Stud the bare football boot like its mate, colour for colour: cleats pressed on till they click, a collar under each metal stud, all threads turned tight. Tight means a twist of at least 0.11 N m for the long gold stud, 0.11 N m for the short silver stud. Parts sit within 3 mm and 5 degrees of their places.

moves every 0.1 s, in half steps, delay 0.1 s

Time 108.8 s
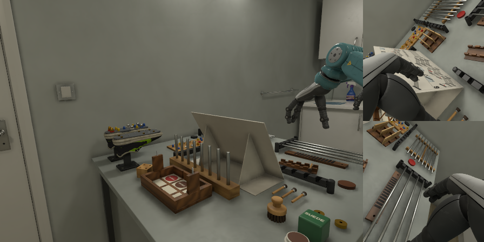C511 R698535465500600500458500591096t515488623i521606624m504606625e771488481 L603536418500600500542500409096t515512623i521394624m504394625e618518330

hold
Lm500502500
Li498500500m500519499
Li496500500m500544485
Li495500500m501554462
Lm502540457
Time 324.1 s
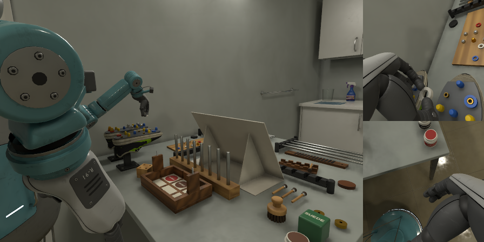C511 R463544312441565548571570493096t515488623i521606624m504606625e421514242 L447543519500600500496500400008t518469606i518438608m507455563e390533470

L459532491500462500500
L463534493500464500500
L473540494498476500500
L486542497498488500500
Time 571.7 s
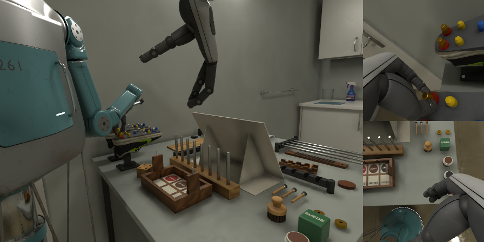C511 R496497346431565531571570511096t515488623i521606624m504606625e465467274 L417557499500600500598500480002t516466624i516440625m506456572e421533428

L498498502502606500500m500500497e337504475
L498498504502608500500m500500497e296480505
L498498504500606500500e286444530
L500498504498602498500m500500497e301414541
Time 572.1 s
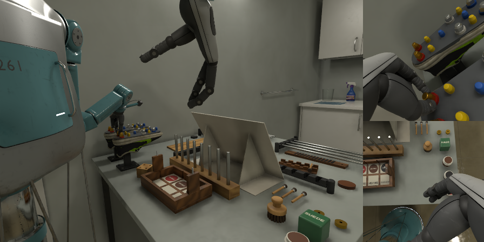C511 R496497346431565531571570511096t515488623i521606624m504606625e465467274 L417557499499600501564501423002t515466624i517441625m506456568e393533423

L500500502498602498500e336402532
L500500502498610498500t503480493i502519493m500500497
L502500502498618498500e390390525
L502500504500620498500
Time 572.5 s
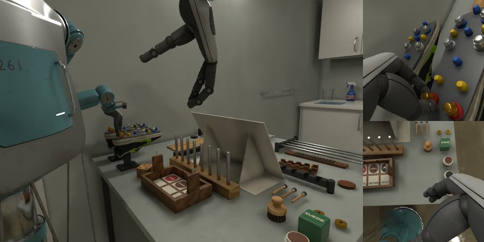C511 R496497346431565531571570511096t515488623i521606624m504606625e465467274 L417557499499600500493500400003t515466624i516441625m506456565e358514430

L500500504500616496500t504480493i504520492m500499498e430366576
L500500504498600498500e465408565
L500500504500586498500e496462543
L502500502500580498500e509490535
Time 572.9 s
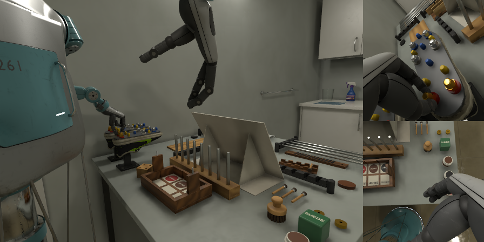C511 R496497346431565531571570511096t515488623i521606624m504606625e465467274 L417557499499600500423499436003t516466624i517441626m506455563e343490442

L504500502500586498500e523518534
L504500502500594500500e543550533
L504500500500602500500e563572535
L504500500500612500500e579566552
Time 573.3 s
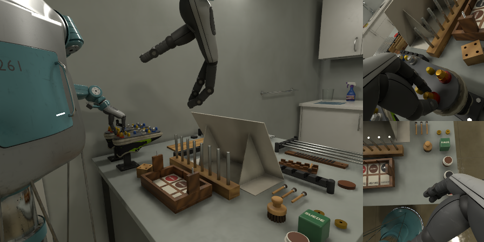C511 R496497346431565531571570511096t515488623i521606624m504606625e465467274 L417557500499600500400499493003t517466624i518441626m506455563e348493448

L504500498498620500500e575528578
L504500498498622500500
L504500498500622500500
L502500498500622502500
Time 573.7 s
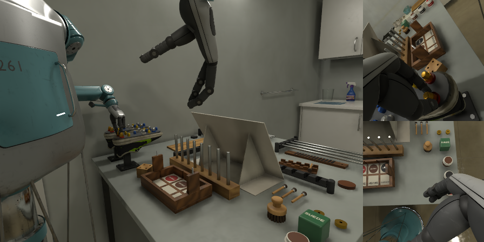C511 R496497346431565531571570511096t515488623i521606624m504606625e465467274 L418557499501600500427500569003t517466624i518441626m506455563e362500462

L502500498500598502500t500490497i500510497
L502500500500550502500t499500500i500501500
Lt499501500i500499500
L500500500500502502500t499502500i500499500
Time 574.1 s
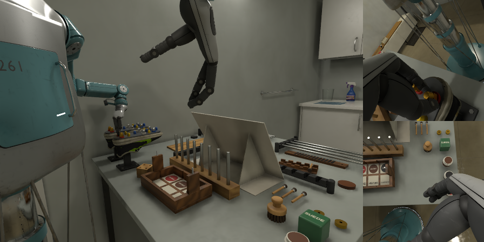C511 R496497346431565531571570511096t515488623i521606624m504606625e465467274 L418557499501600500484500599004t518467624i518440626m506455563e371495474

Lt499502500i500499500
Lt499502500i500498500
Lt500503499i501496499
Lt500502500
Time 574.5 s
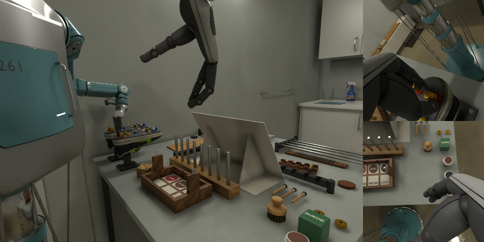C511 R496497346431565531571570511096t515488623i521606624m504606625e465467274 L418557499500600500485500599008t517469624i518438626m506455563e372495475

Lt499502500i499498500m500501505
Li497499500m500501506
L500498500500476500500t498501500m500500506
L500492500500430500500m500500506
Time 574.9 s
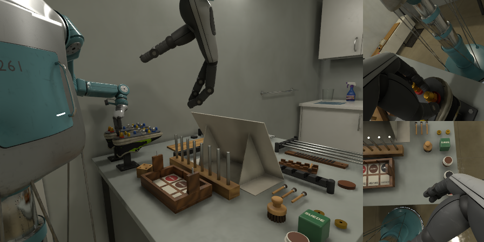C511 R496497346431565531571570511096t515488623i521606624m504606625e465467274 L418557499500600500485500599011t517472624i517434626m506456567e372495475

L498490502500398500500i499500500m500500502
L498492502500386500500m500500502
L498496502500384500500m500500502e456552401
L498498500500384500500
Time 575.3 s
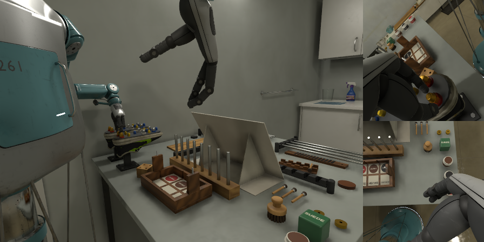C511 R496497346431565531571570511096t515488623i521606624m504606625e465467274 L418555499500600500429500571012t515472624i515434625m506456571e363500463

L498500500500384500500m500500502
L498500500500384500500e483540391
L498500500500386500500e491536396
L500500498500388500500e500530408
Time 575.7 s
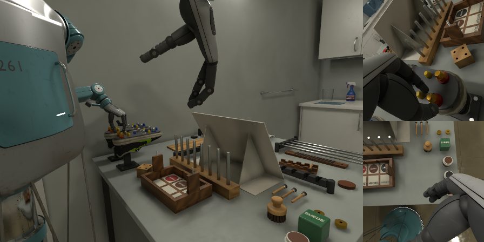C511 R496497346431565531571570511096t515488623i521606624m504606625e465467274 L417555500499600500400499494012t515472624i515434625m507457573e357509441

L500500498500388500500e496516428
L498500498500388500500e500508448
L498502498502390500500e509514469
L500502500502388500500e525524492
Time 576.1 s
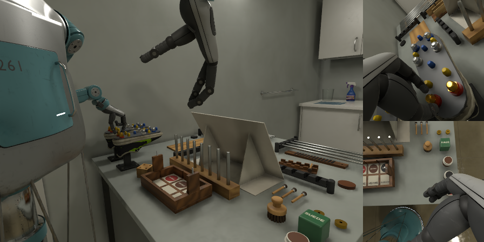C511 R496497346431565531571570511096t515488623i521606624m504606625e465467274 L417555499499600499435499424012t515472624i515434625m507456574e356513426

L500500500500384500500e536528521
L500498502502382500500e553536540
L498500502502382502500e587554537
L498502500500382502500
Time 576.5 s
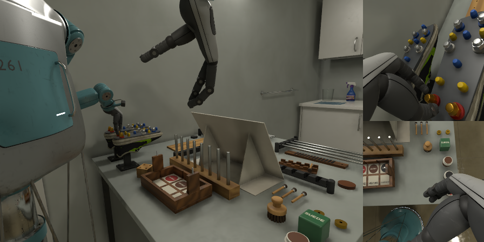C511 R496497346431565531571569511096t515488623i521606624m504606625e465467274 L417555499501600500511499401012t515472624i515434625m507456574e364519428

L500504498498390502500
L502506500500408502500e633546507
L500508502500422502500e653538479
L500510498498432500500e656524471
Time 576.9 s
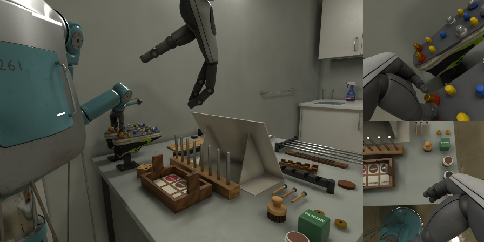C511 R496497346431565531571570511096t515488623i521606624m504606625e465467274 L417556499501600501577500436012t515472624i515434625m507456574e389531432

L502510496496456502500e605508483
Le542502495
hold
hold
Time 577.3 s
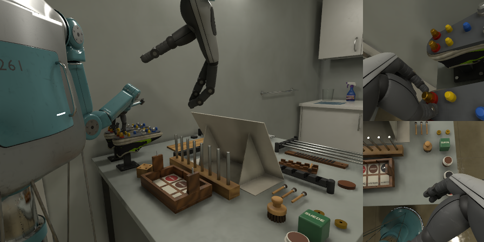C511 R496497346431565531571570511096t515488623i521606624m504606625e465467274 L418557499500600500593500464012t515472624i515434625m507456574e410534428

hold
L500500498500490500500e520500498
L498500498500482500500t500498500i500503500e536498499
L500500498500486500500t500495500i500505500
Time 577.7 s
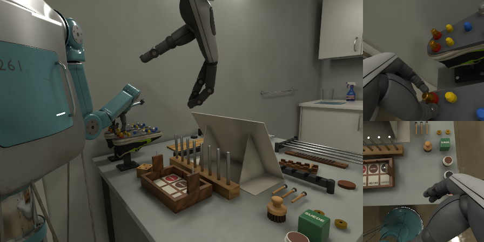C511 R496497346431565531571570511096t515488623i521606624m504606625e465467274 L417557499500600500594500466012t515472624i515434625m507456574e412534428

Li500505500
Lt500496500i501505500
Lt500496500i500501500
Lt500501500i500502500
